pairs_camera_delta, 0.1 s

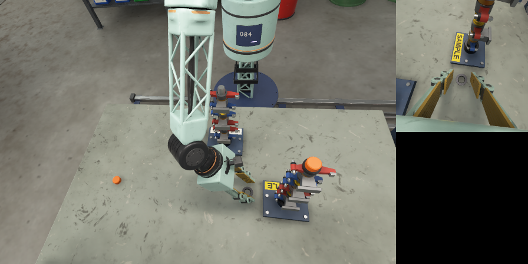R 180 205 784, 61 47 63, -14 85 -50, 58. Camera 837, -14 -52 -84

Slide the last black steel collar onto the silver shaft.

position x=+0 y=+2 z=+2 rotation rx=-0.1 ry=+0.0 rz=+0.2
